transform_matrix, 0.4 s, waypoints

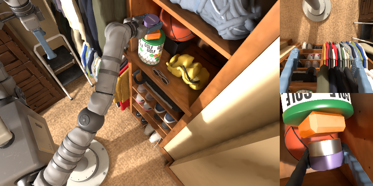R 796 152 1436, 89 30 -34, -32 95 0, 65. L 324 241 1448, 0 0 -100, 0 100 0, 124. Camera 382 -374 2007, 26 36 -90, 86 -52 4
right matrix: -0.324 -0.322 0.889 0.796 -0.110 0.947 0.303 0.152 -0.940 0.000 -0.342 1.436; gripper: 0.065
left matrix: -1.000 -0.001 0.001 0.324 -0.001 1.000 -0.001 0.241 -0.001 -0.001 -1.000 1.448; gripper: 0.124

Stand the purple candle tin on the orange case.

right matrix: -0.325 -0.322 0.889 0.798 -0.110 0.947 0.303 0.152 -0.939 0.000 -0.343 1.432; gripper: 0.054
left matrix: -1.000 -0.001 0.001 0.323 -0.001 1.000 -0.002 0.241 -0.001 -0.002 -1.000 1.448
